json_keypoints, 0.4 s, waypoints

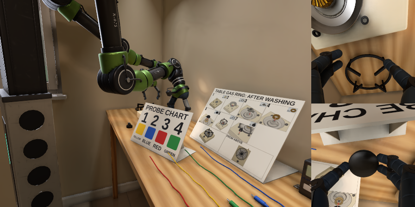R 456 -231 142, -1 6 -100, 5 100 6, 51, tips 0 -34 145, 12 33 146, -12 34 146. L 685 204 150, 9 3 -100, -75 66 -5, 77, tips 0 48 145, 12 -47 147, -12 -47 147. Base. Camera -200 -732 359, 69 70 -19, 71 -70 1
{"right": {"points": [456.9, -238.1, 261.4, 454.3, -265.8, 139.4, 457.7, -195.5, 143.8], "thumb": [0.0, -34.2, 145.4], "index": [11.5, 33.2, 146.4], "middle": [-11.5, 33.6, 146.4]}, "left": {"points": [674.2, 201.0, 269.4, 648.7, 236.7, 147.5, 721.5, 172.1, 152.3], "thumb": [0.0, 47.8, 145.2], "index": [11.5, -46.8, 146.5], "middle": [-11.5, -46.8, 146.6]}, "base": [0.0, 0.0, 0.000]}

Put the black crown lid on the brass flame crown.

{"right": {"points": [521.0, -106.7, 255.7, 534.5, -129.4, 135.4, 505.4, -82.1, 136.0], "thumb": [0.0, -22.9, 143.5], "index": [11.5, 24.5, 144.7], "middle": [-11.5, 24.8, 144.6]}, "left": {"points": [692.5, 231.0, 264.4, 689.4, 294.2, 151.3, 699.3, 197.4, 139.4], "thumb": [0.0, 48.1, 145.2], "index": [11.5, -47.3, 146.5], "middle": [-11.5, -46.9, 146.6]}}
